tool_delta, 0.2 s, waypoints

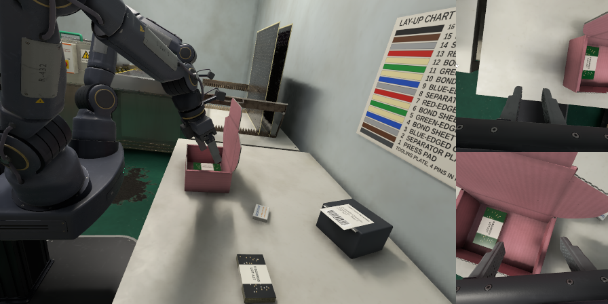R -17 271 650, 41 89 22, 51 -2 -86, 84. L -109 239 950, 20 97 -14, 15 -18 -97, 30. Base. Camera 392, 5 37 93, 99 -14 0

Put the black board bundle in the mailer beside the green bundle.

R479547488508497482500 L500500500500500500500 B500500500
